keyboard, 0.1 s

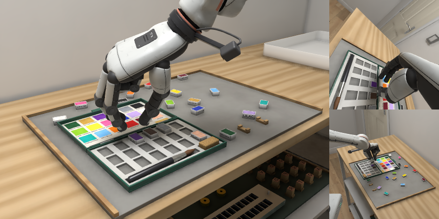R -65 276 579, -13 96 26, -97 -7 -24, 24, tips 21 44 176, 34 89 178, 9 89 178, -14 56 92, -31 56 84. Base. Camera 339, 0 41 91, 100 1 0

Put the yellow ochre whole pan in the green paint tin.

> d8 r4 w13 k1 q2 l1 z3 ring 0 0 1
